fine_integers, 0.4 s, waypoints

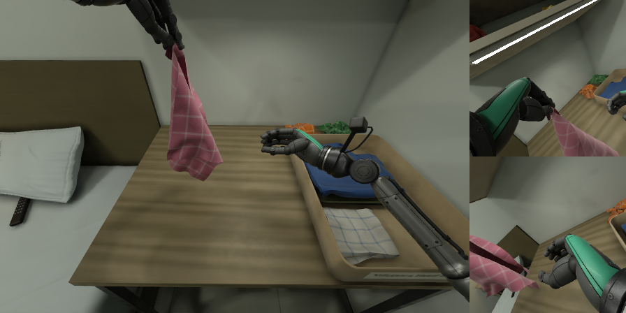R 542 -84 997, 9 98 -18, 100 -9 0, 33, tips 15 23 124, 21 71 125, 4 71 125, -12 72 122, -28 74 110. L 557 113 1221, 34 -36 -87, -80 38 -46, 0, tips 13 -44 124, 22 -48 125, 5 -49 127, -13 -47 122, -27 -49 109. Base. Head 0 32. Camera 154 0 1284, 76 0 -65, 0 -100 0
54216,-8356,99701,-14214,-12912,-11766,3349,1507,2270,12400,2075,7098,12513,425,7140,12514,-1204,7191,12166,-2794,7400,10957,55739,11313,122079,-15199,25147,-7524,0,1337,-4418,12386,2202,-4834,12506,485,-4881,12673,-1283,-4726,12163,-2738,-4941,10943,0,0,0,-3,5606

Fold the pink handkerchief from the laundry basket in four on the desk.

54219,-8342,99690,-14204,-12936,-11761,3345,1523,2314,12399,2071,7038,12504,429,7072,12502,-1201,7133,12166,-2766,7367,10957,55739,11308,122080,-15199,25149,-7522,0,2029,-8009,10254,1794,-2673,11408,525,-3576,11875,-1284,-4721,12164,-2742,-4987,10944,-1,-64,-6,-3,5616
